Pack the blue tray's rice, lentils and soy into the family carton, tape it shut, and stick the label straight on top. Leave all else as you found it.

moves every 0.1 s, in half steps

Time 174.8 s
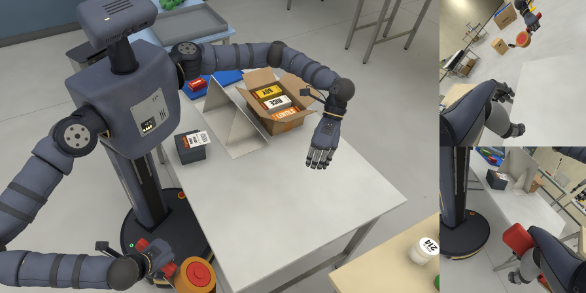C548 R446726334493600505558500581006t497511623i520533574m505530576r492523575l482529588e363663313 L571692404499600503543498590064t515493624i521414625m504414625r487414622l472411609e548653494

B498500478
R502498502 L500500504 B498500489
L500500506500498500500
hold
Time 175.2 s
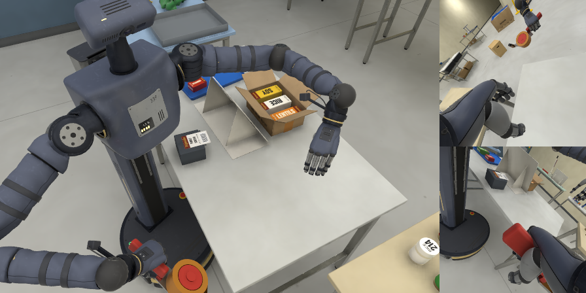C548 R443726334493600505561500580006t497511623i520533574m505530576r492523575l482529588e357663316 L569692400499600503546498589064t515493624i521414625m504414625r487414622l472411609e550653489

hold
R502496500
hold
hold
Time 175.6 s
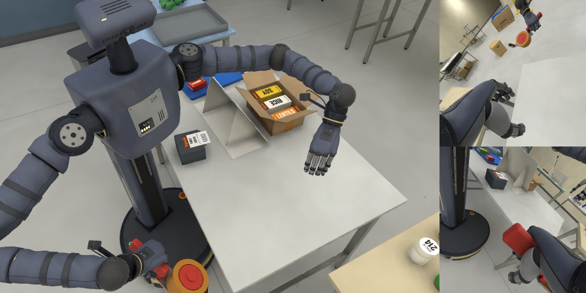C548 R443726334493600505560500580006t497511623i520533574m505530576r492523575l482529588e358663316 L569692400499600503545498589064t515493624i521414625m504414625r487414622l472411609e549653489

hold
L504504520506494500500t500492500i500508500m500508500r500508500l500509500
L509510542512486500500t500497500i500502500m500501500r500506500l500506500
L515516566518478500500t501486499i500507500m500504499r500505500l500505500
